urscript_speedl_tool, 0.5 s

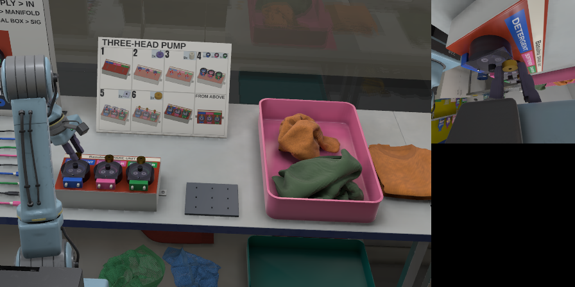R -329 1054 1286, 43 90 -12, 27 0 96, 23. Camera 1177, 3 61 79, 100 -5 0

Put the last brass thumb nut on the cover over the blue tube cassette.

speedl(in_tool([0.001, 0.001, 0.000, 0.01, 0.00, -0.01]), a=5)
rq_move(140)
